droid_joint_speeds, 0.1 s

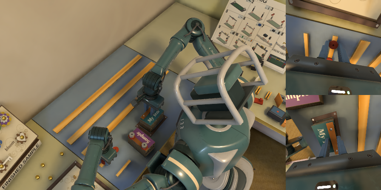R joints 117 19 -101 119 -69 77 5, 315 -18 74, 1 -1 -100, 100 -1 1, 22. L joints 124 69 -124 132 -82 81 -31, 333 266 21, 0 0 -100, 100 0 0, 27. Torso joints 249. Base. Camera -52 549 1055, 36 -50 -79, -79 -61 3

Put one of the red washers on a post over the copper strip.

[0.01, 0.01, 0.03, -0.03, 0.03, 0.04, -0.08, 0.80, 0.00, 0.00, 0.00, 0.00, 0.00, 0.00, 0.00, 0.79, 0.000, 0.000, 0.000, 0.00]
